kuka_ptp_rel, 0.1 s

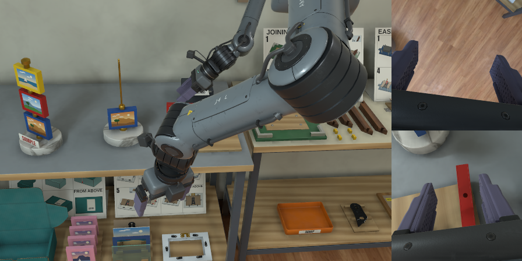R joints 10 56 -85 96 32 -26 -120, 340 -289 127, 68 12 -72, 16 -99 0, 56. L joints -21 82 -27 116 -31 -14 -131, 287 373 243, 22 -27 -94, -78 -62 0, 94. Torso joints 713. Base. Camera 140 1102 953, 8 -82 -57, -99 -13 4

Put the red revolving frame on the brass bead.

R: PTP_REL {A1 -0.39, A2 0.13, A3 -0.19, A4 -0.16, A5 0.51, A6 0.39, A7 -0.05}
